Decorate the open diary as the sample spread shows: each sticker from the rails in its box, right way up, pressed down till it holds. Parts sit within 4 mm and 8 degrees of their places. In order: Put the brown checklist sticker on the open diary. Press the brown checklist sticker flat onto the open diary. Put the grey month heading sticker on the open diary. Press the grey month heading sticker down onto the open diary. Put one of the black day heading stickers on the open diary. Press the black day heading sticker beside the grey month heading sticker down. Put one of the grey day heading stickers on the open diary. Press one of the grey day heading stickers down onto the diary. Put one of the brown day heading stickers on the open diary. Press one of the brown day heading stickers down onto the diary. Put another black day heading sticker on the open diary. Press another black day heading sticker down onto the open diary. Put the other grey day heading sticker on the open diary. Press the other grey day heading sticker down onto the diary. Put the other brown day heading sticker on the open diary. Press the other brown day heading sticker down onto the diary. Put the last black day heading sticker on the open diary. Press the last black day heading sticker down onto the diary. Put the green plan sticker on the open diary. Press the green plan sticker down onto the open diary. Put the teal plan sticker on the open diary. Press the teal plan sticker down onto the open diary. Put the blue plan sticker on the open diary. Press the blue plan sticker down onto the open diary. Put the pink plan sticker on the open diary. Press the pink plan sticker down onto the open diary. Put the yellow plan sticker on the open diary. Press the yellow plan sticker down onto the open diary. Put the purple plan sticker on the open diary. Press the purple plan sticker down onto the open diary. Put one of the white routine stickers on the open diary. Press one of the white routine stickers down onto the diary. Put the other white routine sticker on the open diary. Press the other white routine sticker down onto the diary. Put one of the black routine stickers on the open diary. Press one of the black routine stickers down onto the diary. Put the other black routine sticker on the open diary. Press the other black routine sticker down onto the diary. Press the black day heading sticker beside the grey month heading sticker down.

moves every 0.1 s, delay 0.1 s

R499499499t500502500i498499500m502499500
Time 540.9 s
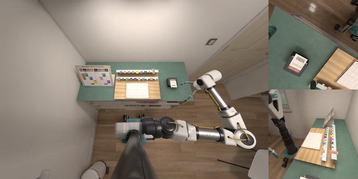C568 R632703328500600500400500498175t500404700i583548700m417548700e644639237

Rt500505500i494497501m506497501
Rt500523505i478488506m522488506
Rt500525506i478488506m522488506
R498498499t500525504i478487504m522487504
Rt500525502i478487502m522487502
Rt500525501i478487501m522487501
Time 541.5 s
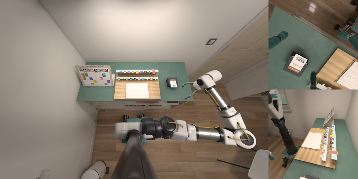C568 R632703328500600500400500498123t500432705i558534706m442534706e644639237

Rt500525500i479487500m521487500
Rt500518498i479487498m521487498
Rt500512497i479488497m521488497
Rt500509497i479488496m521488496
Rt500508496i481489494m519489494
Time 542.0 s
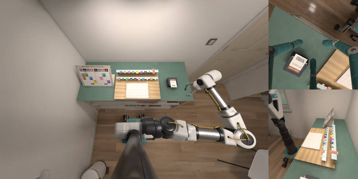C568 R632703328500600500400500498044t500468704i523513705m477513705e644639237

Rt500508496i486492494m514492494
hold
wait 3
R498498498
R498497498
hold
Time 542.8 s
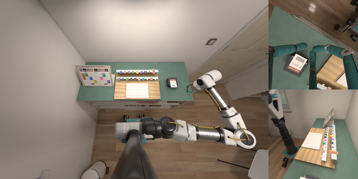C568 R632703328500600500400500498009t500478699i505502698m495502698e644639237

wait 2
R498498499
R498493499e499487498
R498485499e498472497
R499476499e497456496
R499469499e496450497
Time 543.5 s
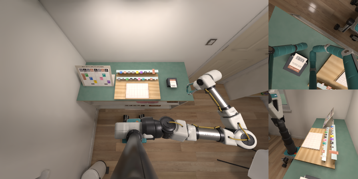C568 R632703328500600500400500498009t500478699i505502698m495502698e643637237

R499465499e496450497
R498466499e496452498
R498471499e496453498
R499481499e496461499
Re497475499
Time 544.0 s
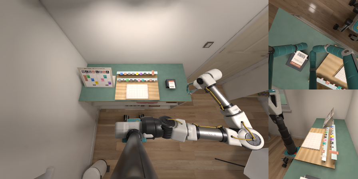C568 R632702329500600500400500498009t500478699i505502698m495502698e642629238

hold
hold
hold
R498498499
hold
B500501500
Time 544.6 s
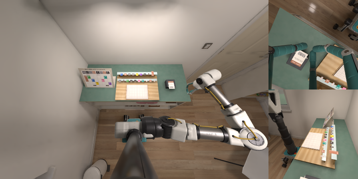C568 R632703330500600500400500498009t500478699i505502698m495502698e641626238

B497509498
B491523496
B486539494
B483550492
B481555491
